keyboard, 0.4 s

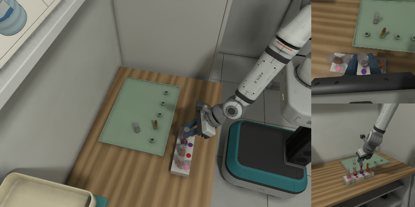R 112 814 468, -65 76 3, 5 0 100, 25. Camera 1713, -1 80 60, 100 1 0

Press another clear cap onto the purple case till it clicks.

> f31 w1 x25
